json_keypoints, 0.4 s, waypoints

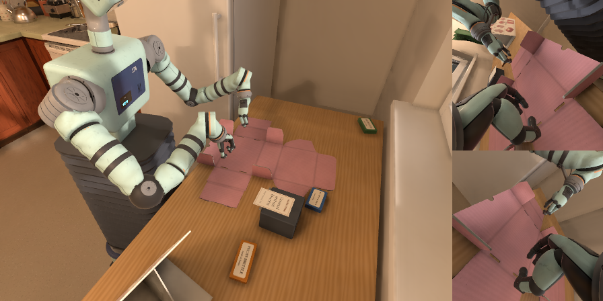R 438 19 858, 21 -15 -97, 30 95 -9, 11, tips 14 23 90, 14 56 91, 5 36 62. L 463 250 856, 22 11 -97, -9 99 9, 11, tips 14 -23 90, 14 -56 91, 6 -36 62. Base. Camera 621 -710 1497, -20 75 -63, 97 24 -2
{"right": {"points": [413.0, 37.3, 973.8, 433.4, 4.1, 859.2, 442.6, 33.6, 856.5], "thumb": [14.3, 22.6, 90.3], "index": [14.3, 56.2, 91.4], "middle": [5.2, 36.3, 62.1]}, "left": {"points": [436.4, 237.6, 972.0, 461.8, 265.4, 857.1, 464.6, 235.1, 854.4], "thumb": [14.1, -23.0, 90.4], "index": [14.4, -56.1, 91.5], "middle": [5.6, -36.4, 62.3]}, "base": [0.0, 0.0, 0.000]}

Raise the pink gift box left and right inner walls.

{"right": {"points": [430.3, -149.3, 933.2, 442.7, -150.6, 812.8, 447.9, -120.3, 817.0], "thumb": [14.9, 23.0, 90.3], "index": [14.0, 56.2, 91.4], "middle": [5.1, 36.4, 62.3]}, "left": {"points": [491.2, 415.7, 931.5, 502.9, 414.8, 811.2, 501.8, 384.7, 815.1], "thumb": [14.1, -23.3, 90.5], "index": [14.3, -55.8, 91.5], "middle": [5.4, -36.5, 62.9]}, "base": [-0.1, 0.1, 0.000]}
